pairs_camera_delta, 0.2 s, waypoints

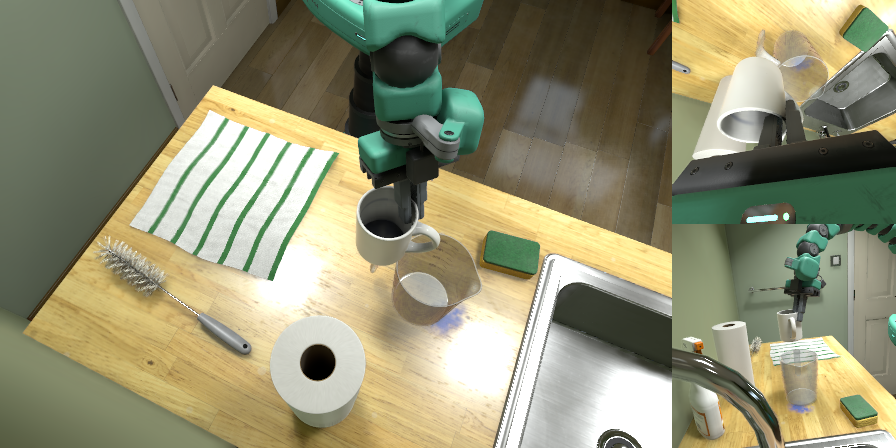R 100 -18 611, 14 74 66, 93 -33 17, 7. Camera 1699, 1 -46 -89

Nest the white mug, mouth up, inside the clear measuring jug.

position x=+68 y=+24 z=-7 rotation rx=-0.6 ry=+1.7 rz=+3.7 grip=-7
